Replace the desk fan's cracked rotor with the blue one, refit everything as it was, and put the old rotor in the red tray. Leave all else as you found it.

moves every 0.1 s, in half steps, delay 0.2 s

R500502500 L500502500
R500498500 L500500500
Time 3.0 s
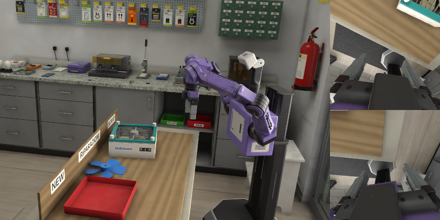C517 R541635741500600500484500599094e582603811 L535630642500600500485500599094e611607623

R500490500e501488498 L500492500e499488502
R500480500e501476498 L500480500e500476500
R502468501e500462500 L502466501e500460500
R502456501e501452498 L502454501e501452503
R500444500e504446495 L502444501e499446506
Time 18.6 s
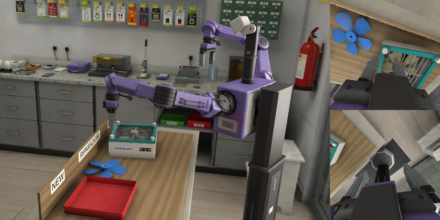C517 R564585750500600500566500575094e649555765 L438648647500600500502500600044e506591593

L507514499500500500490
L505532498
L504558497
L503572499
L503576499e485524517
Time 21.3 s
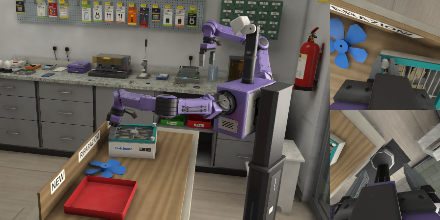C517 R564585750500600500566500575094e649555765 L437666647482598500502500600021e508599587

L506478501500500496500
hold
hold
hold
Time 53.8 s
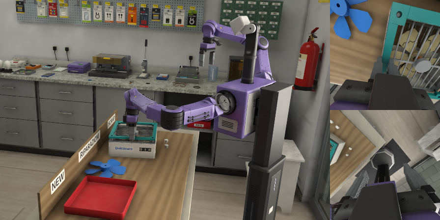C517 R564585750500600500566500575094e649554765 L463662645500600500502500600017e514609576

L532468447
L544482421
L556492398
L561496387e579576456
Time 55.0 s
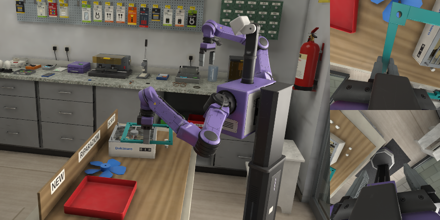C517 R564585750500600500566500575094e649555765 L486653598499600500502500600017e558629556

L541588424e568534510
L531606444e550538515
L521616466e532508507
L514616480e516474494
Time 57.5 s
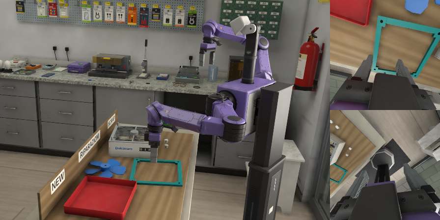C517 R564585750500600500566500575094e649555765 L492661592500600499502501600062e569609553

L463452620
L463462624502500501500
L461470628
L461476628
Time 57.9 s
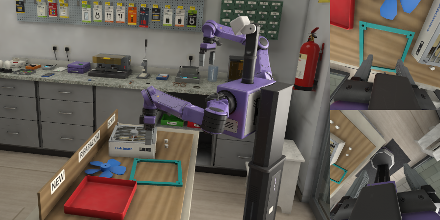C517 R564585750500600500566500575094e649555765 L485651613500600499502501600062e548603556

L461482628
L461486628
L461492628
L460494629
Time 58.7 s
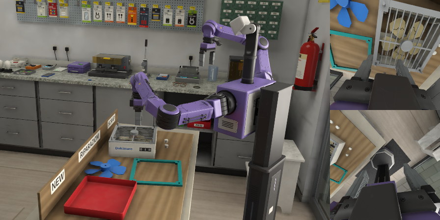C517 R564585750500600500566500575094e649555765 L469647659501600500502500600062e507612587

L481548562
L492546530
L498532504
hold
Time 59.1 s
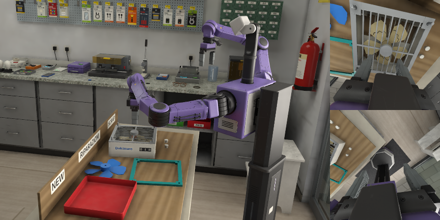C517 R564585750500600500566500575094e649555765 L465655673501600499502501600062e501615598

L503502499
hold
hold
hold
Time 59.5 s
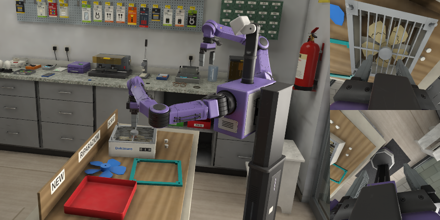C517 R564585750500600500566500575094e649555765 L464657672500600500502500600062e501615598

L503516499500500500494
L503534499
L503552499
L502558501e503524499
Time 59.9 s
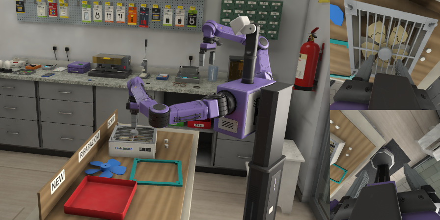C517 R564585750500600500566500575094e649555765 L464659672500600500502500600056e501616597

L502550501e503522499
L502536501e502518501
Le502512501
L504506500
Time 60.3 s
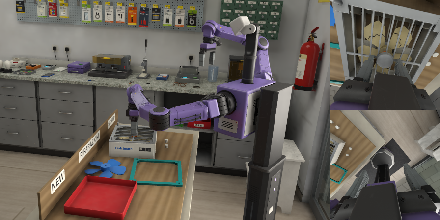C517 R564585750500600500566500575094e649555765 L464668672500600500502500600056e502619597

hold
L504500502500500500460
L504500502502500501460
L504500502502500501460
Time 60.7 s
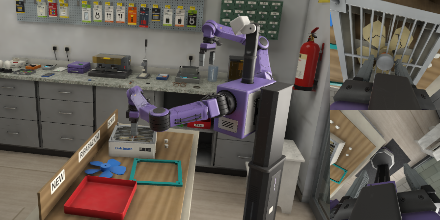C517 R564585750500600500566500575094e649554765 L464669672500600500502500600043e502619597

L504500500500500500490
L504500500500500500490
L504500502500500500490
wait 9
L504480502
L504460502
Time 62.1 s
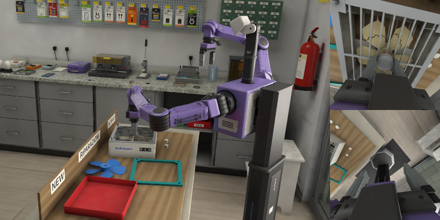C517 R564585750500600500566500575094e649554765 L464669672500600500502500600042e502619597

L504438502
L505428498
L514438480
L525458457
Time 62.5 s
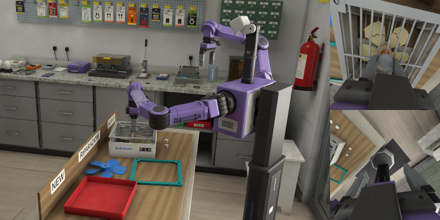C517 R564585750500600500566500575094e649554765 L464660673500600500502500600042e501616597

L541480424
L552492401
L559496386
L562498384
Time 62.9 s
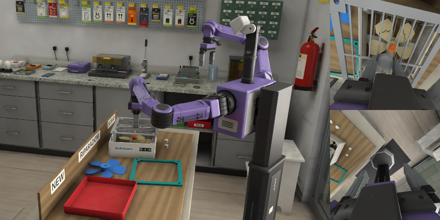C517 R564585750500600500566500575094e649554765 L470655661500600500502500600042e507612586

L562498384
L562500384e606458413
L562500381
L562502381
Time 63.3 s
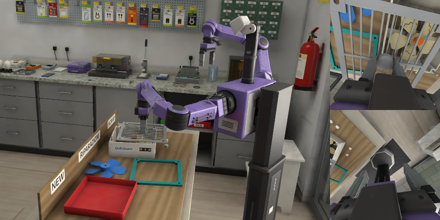C517 R564585750500600500566500575094e649554765 L480655640499600500502500600042e525606567

L561508383
L560522389
L551552403
L542582421
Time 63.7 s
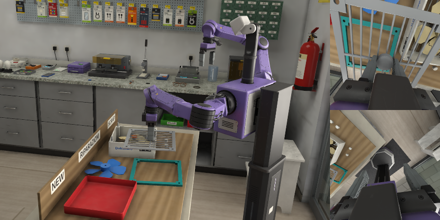C517 R564585750500600500566500575094e649554765 L491657619500600500502500600042e549600556

L529606445
L519616465
L510606483
L508586493
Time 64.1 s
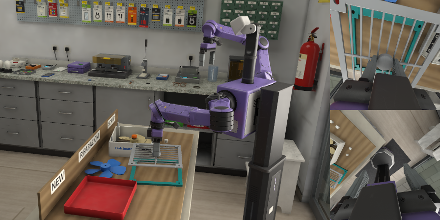C517 R564585750500600500566500575094e649554765 L496674607500600500502500600042e562602554

L505558498
L506536501
L504516500
L504506500500500500516
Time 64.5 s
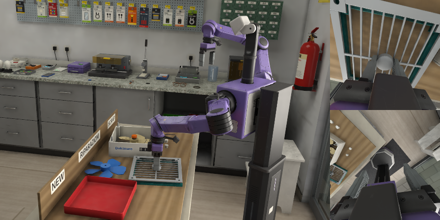C517 R564585750500600500566500575094e649554765 L497687606500600500502500600042e559604554

hold
hold
hold
hold
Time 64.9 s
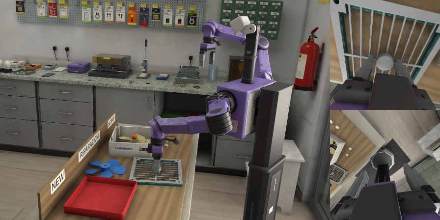C517 R564585750500600500566500575094e649554765 L497688606500600500502500600058e559604554

hold
L504480502
L501458503502504501500
L495428515502526501500e488506501
L488410530500554500486e470510503
L480410550500590500500
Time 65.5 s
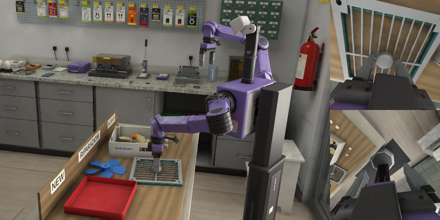C517 R564585750500600500566500575094e649554765 L497683606500600500504500600058e561604554

L473426565500614500500
L467444573500628500500
L466458577500634500500
L466468575500634500500
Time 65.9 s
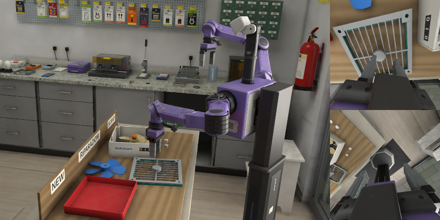C517 R564585750500600500566500575094e649555765 L492668615500600500557500582044e551606555

L469476574500632500500
L469480574499632502500
L469484574499632502500
L467488573500632500500
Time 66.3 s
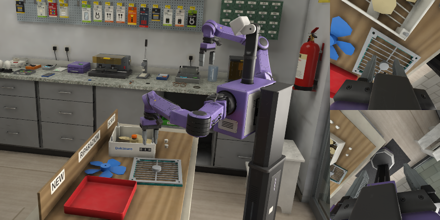C517 R564585750500600500566500575094e649555765 L486662629501600500599499512044e534610561

L467490573500630500500
L467492573502630501500
L469492574502632501500
L469494574502632501500
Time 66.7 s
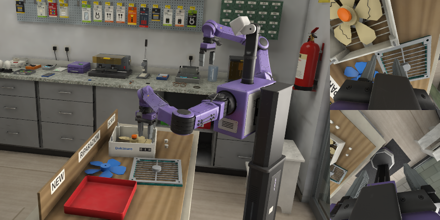C517 R564585750500600500566500575094e649555765 L479660642500600499576499434044e520611571

L469496574502632501500
L469498574502632501500
L468500571501632503500
L468500571501630503500
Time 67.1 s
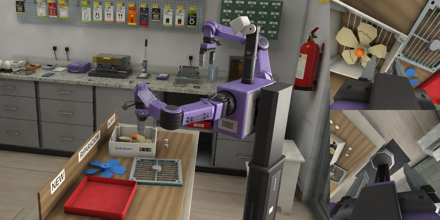C517 R564585750500600500566500575094e649555765 L472659655501600500502500400044e510609582

L470504568500624500500e460506565
L477508558500604500500e468510558
L483516545502580501500e477514544
L491524524502548501500e489514523
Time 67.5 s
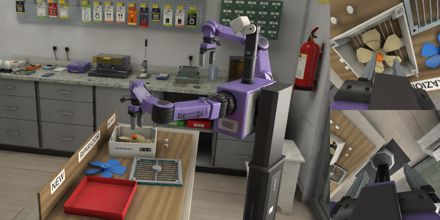C517 R564585750500600500566500575094e649555765 L466659668500600499429500430044e502609594

L497530510e497514512
L504524502e500516504
Le499512502
hold
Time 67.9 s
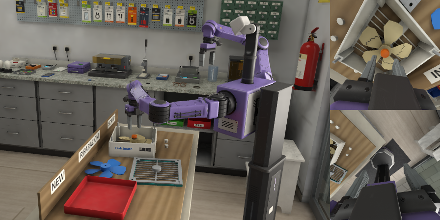C517 R564585750500600500566500575094e649555765 L464664673500600500412500453044e501611597

hold
hold
L504514500500500500497
L504530500
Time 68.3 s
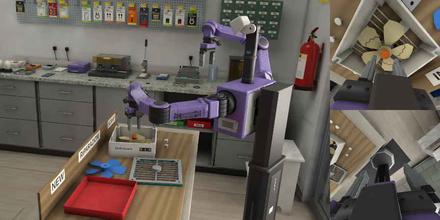C517 R564585750500600500566500575094e649555765 L464664673500600500412500453044e501611597

L503544499
L503548499
L504540500
L504530500
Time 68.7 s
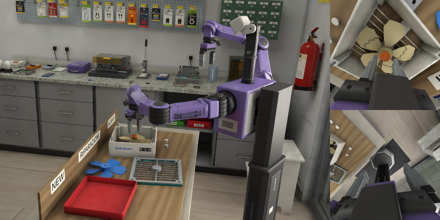C517 R564585750500600500566500575094e649555765 L464670673500600500412500453041e501613597

hold
hold
hold
L504500500499500502460
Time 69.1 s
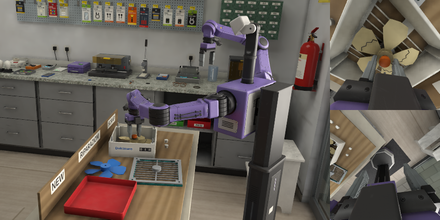C517 R564585750500600500566500575094e649555765 L464675673500600500412500453041e501614597

hold
hold
L504500500500500500500
hold
